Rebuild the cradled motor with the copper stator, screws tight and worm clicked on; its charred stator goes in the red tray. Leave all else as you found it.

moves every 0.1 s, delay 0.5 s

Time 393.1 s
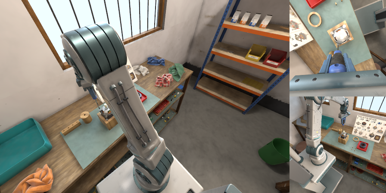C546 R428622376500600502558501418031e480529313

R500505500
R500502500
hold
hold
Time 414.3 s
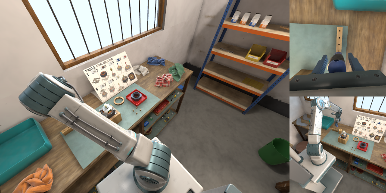C546 R382658365481595475419500559058e439559317

R499495499475504521500
R499494500475503522500
R499494501476503521500e513532535
R500495501479503519500e510530528
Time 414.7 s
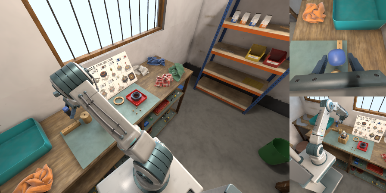C546 R381657364458575449422499562058e447563335

R501496501483503516500e508527522
R501497501488502512500
R501498501493501507500
R500499500497500503500
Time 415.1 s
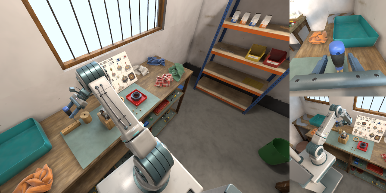C546 R381655364437536431426498567058e453574352

R500500499499500501460
R500500500499500500460
R500500500500500500460
R501500500500500500490
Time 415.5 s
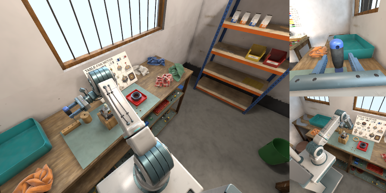C546 R381653365431511428428497569058e456583358

R500500500500500500490
R500500500500500500490
hold
hold
